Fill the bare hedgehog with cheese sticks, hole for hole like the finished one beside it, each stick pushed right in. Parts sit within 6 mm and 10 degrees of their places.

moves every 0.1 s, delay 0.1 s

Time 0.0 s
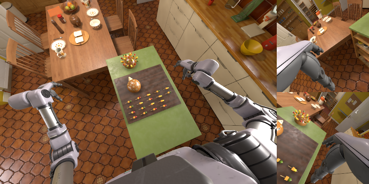C572 R578655341500600500464500593096t515488623i526605624m505606625r484606622l460602603e637607253 L363654299500600500536500407096t515512623i526395624m505394625r484394622l460398603e412634212

hold
Rm500498500
Rm500481499r501490501l500498501
Rm500456485r504458494l505476507
Rm500445462r505437467l511447495
Ri500499500m500459456r504449447l512440467
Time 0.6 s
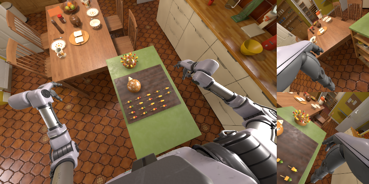C572 R578655341500600500464500593081t515488623i526605624m505562610r488563614l466575610e637607253 L363654299500600500536500407096t515512623i526395624m505394625r484394622l460398603e412634212

Rm500482469r501477457l507461453
Rr500496479l502489465
Ri500501500m500499493r500499493l499501485
Ri500499501r500500495l500501494
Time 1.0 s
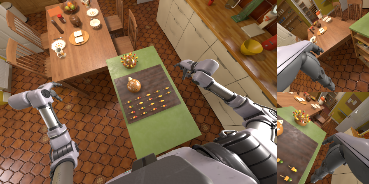C572 R578655341500600500464500593071t515488623i526605624m505544578r489539570l473537563e637607253 L363654299500600500536500407096t515512623i526395624m505394625r484394622l460398603e412634213

R501502497501503501500t500503501i499492501 L498504495500497502500
R501505491502508503500t500507501i499488501r500501498 L495510488500493505500
R502509485502512505500t500510501i499488500 L493514481500491508500
R501511482502514507500t500511501i499490500 L492515478501489510500
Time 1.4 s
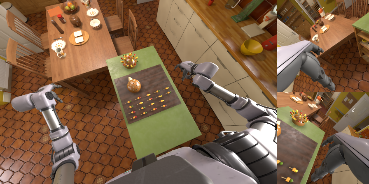C572 R578657338496600502474497596059t515495624i525593626m505543575r489540566l473537560e640602250 L361658295493600500544503410096t515512623i526395624m505394625r484394622l460398603e414637207

R500514479502515508500t500510500i499490500 L493514475501489511500
R501516477501516508500t500511500i499489500 L495513473502489512500
R501518475499516509500t500511500i499489500 L496509470503490514500
R502519473499516509500t500511500i499489500 L499506470504491515500
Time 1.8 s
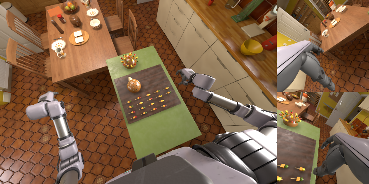C572 R578663328485599506498494600039t515508625i523580626m505543575r489540566l473537560e642600243 L357663283475597501556515419096t515512623i526395624m505394625r484394622l460398603e419643194

R502520473499517509500t500510500i499489500 L503502471505493515500
R501521472498517509500t500509500i500495500 L506499470505495516500
R501522470498517509500t500508500i500495500 L512495470506498516500
R502521470498517509500t500509500i500497500 L518492473507500516500
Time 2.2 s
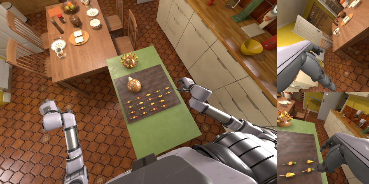C572 R579672316473596509524497597023t515519625i523570626m505543575r489540566l473537560e637613224 L360662270453588506557535425096t515512623i526395624m505394625r484394622l460398603e427645176

R501521470498517509500t500503499i499492498m500500499r500500499l500500499 L522489475507502515500
R501521471498517508500t501517496i498480494m500500497r500500497l500500498 L527488477506505514500
R501521471498516508500t500501500i500501500m500500499r500499500l500501500 L532487479505507513500
R501520471498517509500t500506499i500498500r500500501 L537486481505509512500
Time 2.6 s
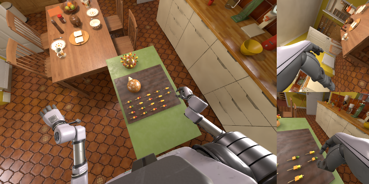C572 R579681304464592514548505588004t516531623i521556622m505544573r489540564l473537558e626622205 L371656261436575517542553426096t515512623i526395624m505394625r484394622l460398603e435643157

R501518473499517508500t499494502i501511503m500500502l500500501 L540487483505511509500
R500518474500517508500m500500501 L542488484504512508500
R499517475500517508500 L543489485503513507500
R500514479501516507500 L544491487502513505500
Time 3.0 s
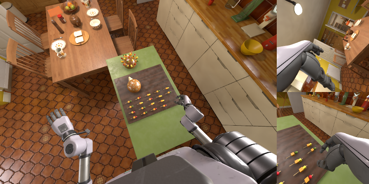C572 R579688292458587524568513573014t515526625i522567625m505543574r489540566l473538559e613625189 L389650254431564533521562424096t515512623i526395624m505394625r484394622l460398603e443636141

R500511482502514506500 L540492488501512504500
R500509485502512505500 L539493489500512503500
R500506491501507503500 L536495490499511502500
R499503497501503501500 L532496491499510501500
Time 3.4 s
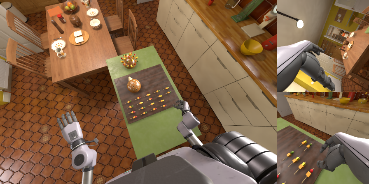C572 R579692286457584534578516560015t515525625i522567625m505543574r489540566l473538559e604625181 L406646250434561544505562422096t515512623i526395624m505394625r484394622l460398603e448628129

L522498494500507500500
L508499498500503500500
hold
hold
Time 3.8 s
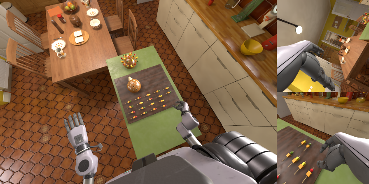C572 R579693286457583534579516560015t515525625i522567625m505543574r489540566l473538559e604626180 L412646248437560548500562422096t515512623i526395624m505394625r484394622l460398603e449625126

hold
B499500504
B496500515
B491500530
B487500545
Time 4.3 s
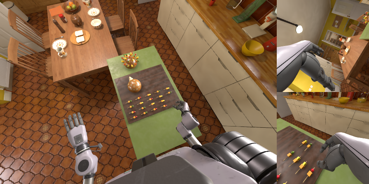C572 R577692287456583533577516562015t515525625i522567625m505543574r489540566l473538559e605626182 L411646246436560547501562422096t515512623i526395624m505394625r484394622l460398603e452625122

B484501556
B481501565
B480501571
B479501573
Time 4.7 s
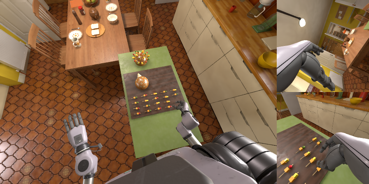C571 R574686291455583532576516564015t515525625i522567625m505543574r489540566l473538559e605619188 L409639245434560545503562422096t515512623i526395624m505394625r484394622l460398603e454618121

B480501569
B482501563
B485501554
B488501544
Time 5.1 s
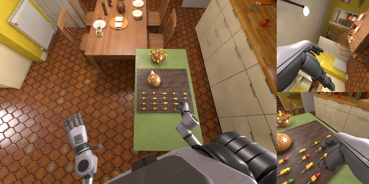C571 R576694290456584532576516563015t515525625i522567625m505543574r489540566l473538559e605627187 L411647246435561546503562422096t515512623i526395624m505394625r484394622l460398603e454626123

L500500500 B491500532
B495500516
B498501508
B497502514
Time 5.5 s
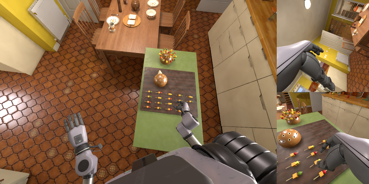C572 R576693289457584534579516559015t515525625i522567625m505543574r489540566l473538559e601626183 L410646251437561549499562422096t515512623i526395624m505394625r484394622l460398603e445625129

B494504528
R501500499 B490507543
B487509555
B485510565
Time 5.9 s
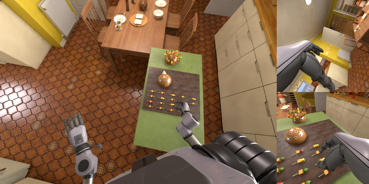C572 R573690284456583533577516562015t515525625i522567625m505543574r489540566l473538559e602623179 L408643241435561546502562422096t515512623i526395624m505394625r484394622l460398603e449622117

B483510570
B483510571
B483510572
B485509566
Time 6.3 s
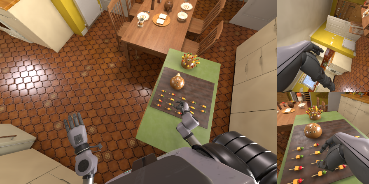C572 R574692287455584532576516564015t515525625i522567625m505543574r489540566l473538559e604625184 L409646241435561545503562422096t515512623i526395624m505394625r484394622l460398603e453624118

B486508560
B488507551
B492506537
B495504523
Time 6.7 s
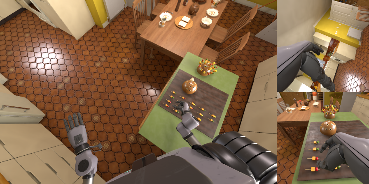C572 R575687288456584533577516562015t515525625i522567625m505543574r489540566l473538559e603620183 L410640246436561547501562422096t515512623i526395624m505394625r484394622l460398603e450619124

B498501509
hold
hold
hold
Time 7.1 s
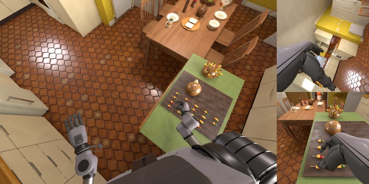C572 R578692286457583534578516561015t515525625i522567625m505543574r489540566l473538559e605625180 L412645246436560548500562422096t515512623i526395624m505394625r484394622l460398603e450624124

hold
hold
R500501500 L500501500
R500506500e500506500 L500506500e500506500
R500514500e500514500 L500514500e500515500
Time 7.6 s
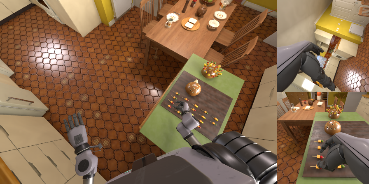C572 R578692286456583534578516561015t515525625i522567625m505543574r489540566l473538559e604626180 L412646246436561547501562422096t515512623i526395624m505394625r484394622l460398603e450625124

R500520500e500520500 L500520500e500520500
R500522500e499522500 L500523500e499521500
R500521500e500521500 L500522500e499521500
R500515500e501517500 L500515500e500518500
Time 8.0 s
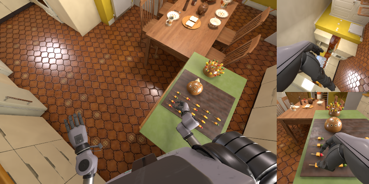C571 R578695289457583534579516560015t515525625i522567625m505543574r489540566l473538559e603629183 L412649251437560548499562422096t515512623i526395624m505394625r484394622l460398603e448628129

R500507500e501509500 L500507500e500509499
hold
hold
L500500500
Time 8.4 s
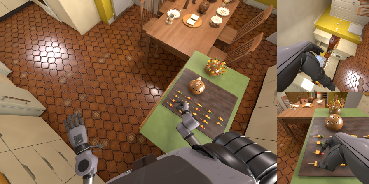C572 R579693287457583535579516559015t515525625i522567625m505543574r489540566l473538559e603626181 L412646251437560549499562422096t515512623i526395624m505394625r484394622l460398603e447625128

hold
R500501500
R499505498500502501500
R497510496501504501500
R495513495501505502500
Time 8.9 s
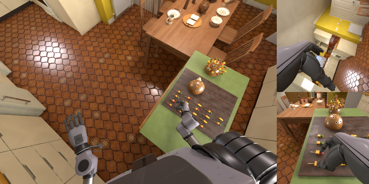C572 R578695287457583536580516558015t515525625i522567625m505543574r489540566l473538559e600627180 L412647251437561549499562422096t515512623i526395624m505394625r484394622l460398603e447626128

R495512496501504502500
R498507498
hold
hold
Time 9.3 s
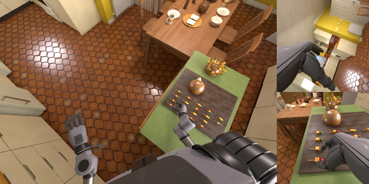C572 R577699285457582539582517554015t515525625i522567625m505543574r489540566l473538559e596629179 L412647251437560549499562422096t515512623i526395624m505394625r484394622l460398603e447626128

R500500500
hold
R499502501
R498505501
R498506501
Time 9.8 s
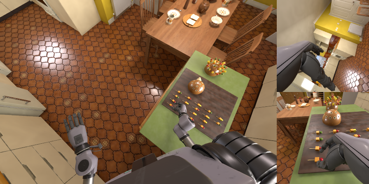C572 R576700286457582539582517554015t515525625i522567625m505543574r489540566l473538559e595629179 L412647251437560549499562422096t515512623i526395624m505394625r484394622l460398603e447626128

R498505501
R499505501
R499506501499501500500
R498505502
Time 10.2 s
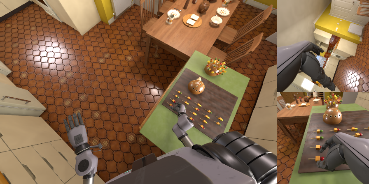C572 R576702286458582539583517554015t515525625i522567625m505543574r489540566l473538559e593631180 L412647251437560549499562422096t515512623i526395624m505394625r484394622l460398603e447626128

R497504502500500500500
R498504502
R498505501
R498505501
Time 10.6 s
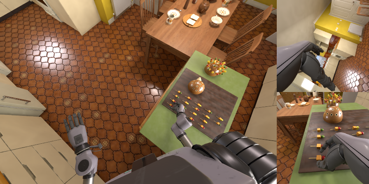C572 R575704287458582539583517554015t515525625i522567625m505543574r489540566l473538559e592632181 L412647251437561549499562422096t515512623i526395624m505394625r484394622l460398603e447626128

R499504501
R500503501
R501503500
hold
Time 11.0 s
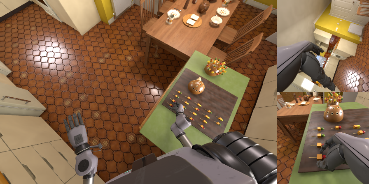C572 R575706287458582539583518554015t515525625i522567625m505543574r489540566l473538559e591633181 L412647251437560549499562422096t515512623i526395624m505394625r484394622l460398603e447626128

R500502500
R500503500
R500503500
R500500500
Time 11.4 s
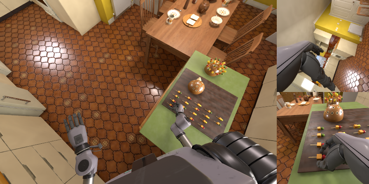C572 R575706287458582539583517554014t515525625i522566625m505543574r489540566l473538559e591633181 L412647251437561549499562422096t515512623i526395624m505394625r484394622l460398603e447626128

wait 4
Ri500501501
Rt500502500i500499501
R500499500t501505499i500497499
R501499500t501511498i499492498m500500498r500500498l500500498
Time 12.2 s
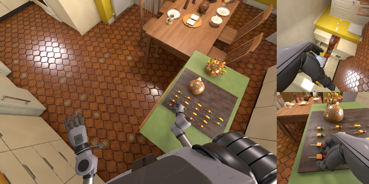C572 R575706287458582539583517554014t515526625i522566626m505543574r489540566l473538559e591633181 L412647251437561549499562422096t515512623i526395624m505394625r484394622l460398603e447626128

Rt502517495i499485495m500500497r500500497
R500500500t502520493i499482493m500500497r500500497l500500497
Rt500499500i500500501m500500501r500500501l500500501
Rt501506499i499493498m500499500r500501500l500501500
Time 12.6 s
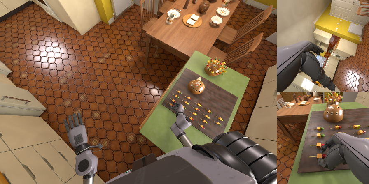C572 R575706287458582539583517554001t515535622i522559624m505544571r489540563l473538557e591633181 L412647251437560549499562422096t515512623i526395624m505394625r484394622l460398603e447626128

Rt502513496i499485494m500500497r500501498l500501498
Rt503516495i499484493m500500497r500500497
R500501500t503518494i499483493m500500497r500500497
Rm500500497r500500497l500500498
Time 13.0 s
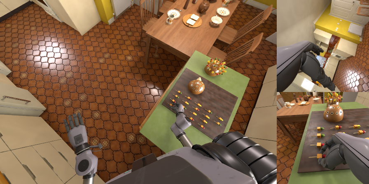C572 R575706287458582539583517554001t514535623i521559624m505543569r489541562l473538555e591633181 L412647251437560549499562422096t515512623i526395624m505394625r484394622l460398603e447626128

Rl500501498
Rm500500497r500501497l500501498
hold
R500499500m500500497r500501498l500501498
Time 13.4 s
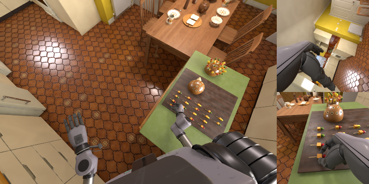C572 R575706287458582539583517554000t514535623i521559624m505543566r488542558l472539553e591633181 L412647251437560549499562422096t515512623i526395624m505394625r484394622l460398603e447626128

R500495500
R501490501500500499500m500501498r500501498l500501498
R505486504497500496500
R509484508493500493500
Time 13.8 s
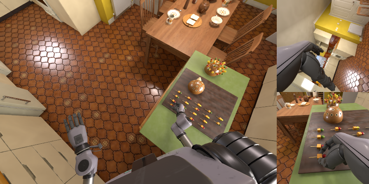C572 R576702287460584537583516553001t514536623i521559624m505544563r488543556l472540551e592632181 L412647251437561549499562422096t515512623i526395624m505394625r484394622l460398603e447626128

R514482513490499490500
R517481515489499488500
R520481517489498485500
R522482519489498484500
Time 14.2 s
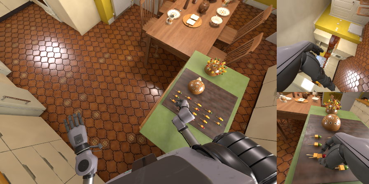C572 R584695293475594523584510553001t514536623i521559624m505544563r488543555l472540551e598636191 L412647251437561549499562422096t515512623i526395624m505394625r484394622l460398603e447626128

R523483521490498484500
R525483521490497483500
R525484522490497483500
R525485522491498483500
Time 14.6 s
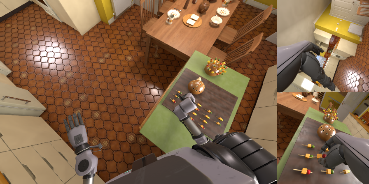C572 R595688301498600507583498556001t514536623i521559624m505544563r488543555l472540551e604639207 L412647251437561549499562422096t515512623i526395624m505394625r484394622l460398603e447626128

R526485522491498483500t505517494m500501500
R526486522491498483500
R527488522491498483500
R526489521490498483500
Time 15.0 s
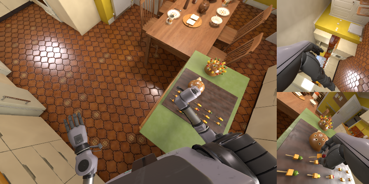C572 R607682310522597494579486560001t515536623i522559624m505545563r488543555l472540551e606642221 L412647251437560549499562422096t515512623i526395624m505394625r484394622l460398603e447626128

R526490521490498483500
R525491520491498484500
R525493520491497484500
R526494521490497483500
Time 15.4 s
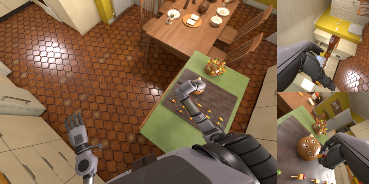C572 R620677319545587481572476565001t515536623i522559624m505545563r488543555l472540551e605643234 L412647251437560549499562422096t515512623i526395624m505394625r484394622l460398603e447626128

R524496520490498484500
R522498519490498485500
R520501517490498485500
R517502516491498486500
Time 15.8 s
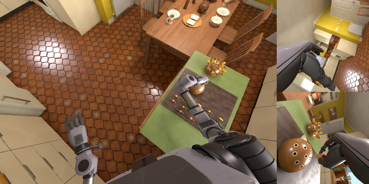C572 R631675327565570470564471571001t515536623i522559624m505545563r488543555l472540551e601644244 L412647251437560549499562422096t515512623i526395624m505394625r484394622l460398603e447626128

R514503514492499488500
R511503511494499490500
R505502506497499495500
R501501501499500498500
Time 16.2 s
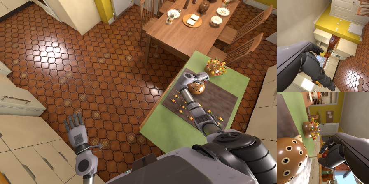C572 R636676331574557465559470575001t515536623i522559624m505545563r488543555l472540551e597644250 L412647251437560549499562422096t515512623i526395624m505394625r484394622l460398603e447626128

hold
hold
R501502501501499501500
R501504501
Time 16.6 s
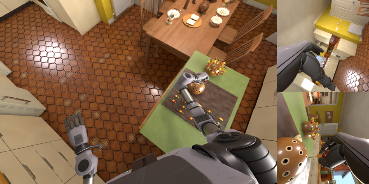C572 R636676331574557465559469575001t515536623i522559624m505545563r488543555l472540551e597644250 L412647251437560549499562422096t515512623i526395624m505394625r484394622l460398603e447626128

R501507500501500500500
R500509500
hold
hold
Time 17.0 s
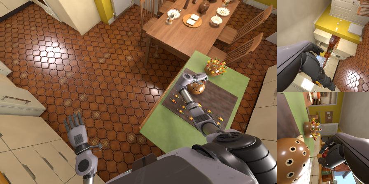C572 R636679332574558466559469575001t514536623i522559624m505545563r488543555l472540551e596645250 L412647251437560549499562422096t515512623i526395624m505394625r484394622l460398603e447626128

hold
R500503499
R500504499t506516494i498482492
R500505499
R500505499
